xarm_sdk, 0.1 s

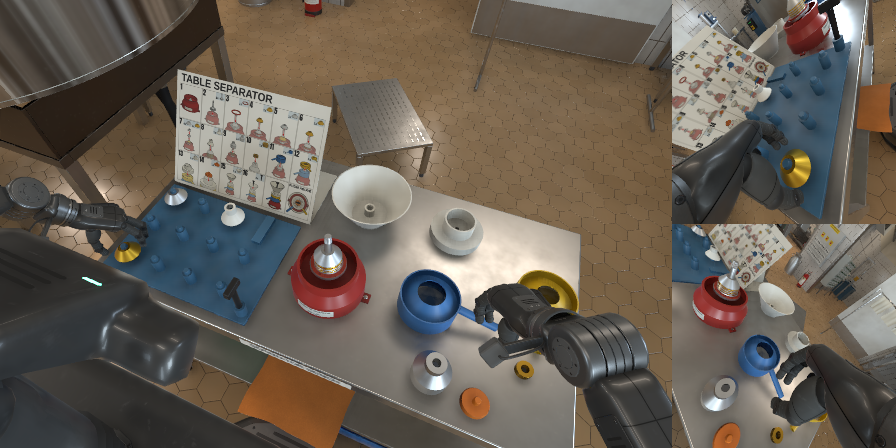R 397 -328 195, 1 0 -100, 86 50 1, 26, tips 15 26 124, 24 67 125, 7 67 125, -10 41 66, -21 40 59. L 351 471 43, 0 0 -100, -71 70 0, 69, tips 14 -5 125, 24 -88 126, 6 -89 125, -10 -40 66, -21 -39 59. Base. Camera 62 -188 810, 56 23 -79, 39 -92 1
right.set_servo_cartesian([397.0, -327.6, 195.0, 179.7, 0.3, 120.3])
right.set_gripper_position(228)
right.move_thumb(14.8, 26.5, 124.3)
right.move_index(23.8, 67.5, 125.1)
right.move_middle(6.6, 67.1, 124.9)
right.move_ring(-9.6, 40.5, 65.6)
right.move_little(-21.5, 39.6, 59.2)
left.set_servo_cartesian([350.9, 470.5, 42.8, 180.0, 0.0, -134.5])
left.set_gripper_position(609)
left.move_thumb(14.5, -4.7, 124.7)
left.move_index(23.7, -88.2, 125.7)
left.move_middle(6.1, -88.6, 125.2)
left.move_ring(-9.6, -40.4, 66.1)
left.move_little(-20.9, -39.1, 59.4)
base.move(0.0, 0.0, 0.0)

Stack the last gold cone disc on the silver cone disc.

right.set_servo_cartesian([396.8, -327.6, 195.1, 179.7, 0.2, 120.3])
right.set_gripper_position(233)
right.move_thumb(14.5, 26.7, 123.8)
right.move_index(24.6, 68.5, 125.2)
right.move_middle(6.6, 67.2, 124.7)
right.move_ring(-9.6, 40.5, 64.8)
right.move_little(-21.2, 39.5, 58.6)
left.set_servo_cartesian([351.6, 469.5, 28.1, 180.0, 0.0, -134.5])
left.set_gripper_position(608)
left.move_thumb(14.5, -5.4, 124.7)
left.move_index(23.6, -88.4, 125.7)
left.move_middle(6.1, -88.7, 125.2)
left.move_little(-20.7, -39.2, 59.5)
base.move(-0.1, 0.0, 0.0)
